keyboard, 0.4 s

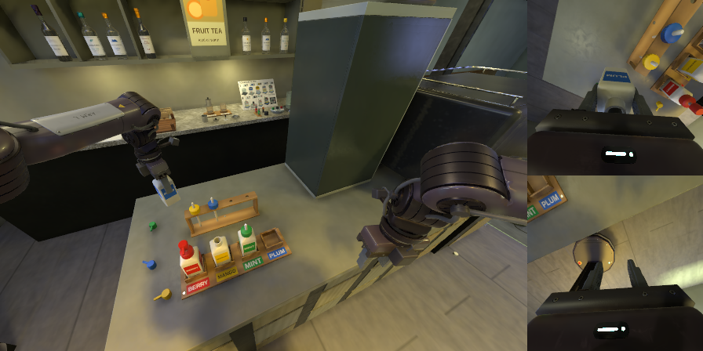R 262 425 198, 0 100 0, 100 0 8, 44. L -357 428 470, 0 100 0, 73 0 -68, 54. Base. Camera 647, 0 63 78, 100 0 0

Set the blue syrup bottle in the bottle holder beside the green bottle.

L> d68 r27 s15 e4 x6
